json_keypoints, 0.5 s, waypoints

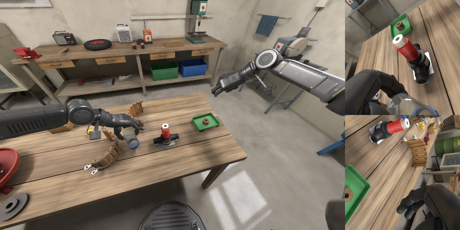R 592 -306 238, 54 -8 -84, -9 98 -15, 50, tips 15 14 124, 24 79 125, 6 79 125, -10 40 66, -22 39 60. L 432 172 131, 0 0 -100, -47 88 0, 47, tips 15 -16 124, 24 -78 125, 7 -78 125, -10 -40 61, -21 -40 55. Base. Head -4 42. Camera 103 -6 587, 70 -6 -71, -8 -100 0
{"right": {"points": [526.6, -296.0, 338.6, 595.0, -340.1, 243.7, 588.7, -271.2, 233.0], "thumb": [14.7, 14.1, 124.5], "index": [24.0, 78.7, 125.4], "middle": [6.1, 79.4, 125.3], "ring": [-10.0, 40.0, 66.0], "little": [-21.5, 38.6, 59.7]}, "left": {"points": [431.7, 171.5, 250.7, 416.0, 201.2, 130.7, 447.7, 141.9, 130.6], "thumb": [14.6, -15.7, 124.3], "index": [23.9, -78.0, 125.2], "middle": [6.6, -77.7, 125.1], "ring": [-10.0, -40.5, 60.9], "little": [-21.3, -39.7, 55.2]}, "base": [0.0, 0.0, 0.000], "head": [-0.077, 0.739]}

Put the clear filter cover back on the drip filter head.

{"right": {"points": [526.4, -296.1, 338.6, 594.9, -340.4, 243.7, 588.5, -271.1, 232.9], "thumb": [14.9, 13.7, 124.4], "index": [24.0, 78.8, 125.4], "middle": [6.1, 79.5, 125.3], "ring": [-10.0, 40.0, 65.9], "little": [-21.1, 39.1, 59.3]}, "left": {"points": [437.9, 136.3, 361.4, 413.1, 143.8, 241.3, 462.9, 128.1, 241.4], "thumb": [16.9, -44.3, 117.3], "index": [22.8, -62.5, 122.3], "middle": [6.3, -63.1, 121.2], "ring": [-9.9, -41.4, 57.3], "little": [-21.3, -40.8, 52.5]}, "base": [-0.1, 0.0, 0.000]}
